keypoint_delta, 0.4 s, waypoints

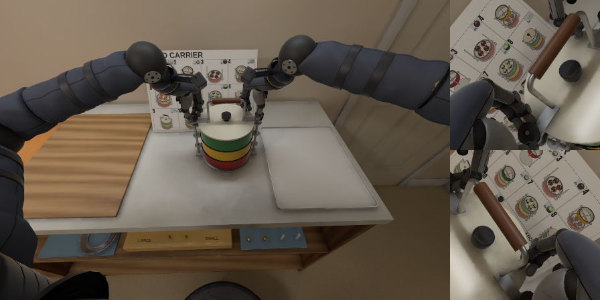R 81 344 469, 0 100 -1, -46 1 89, 37, tips 14 18 125, 24 71 125, 6 70 125, -10 40 66, -21 39 59. L -96 348 454, 0 100 0, -39 0 -92, 18, tips 13 -31 124, 24 -63 125, 5 -64 125, -10 -43 56, -22 -42 51. Base. Head 12 48. Camera 1383, 0 74 67, 100 0 0

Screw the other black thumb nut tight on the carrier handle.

R523500493497500505503499497t502505500i500500500m500500500r500500499l500501499 L500500501506499513495499486t503472489i497514495m500513495r500500500l501501501 B500500500 E499500
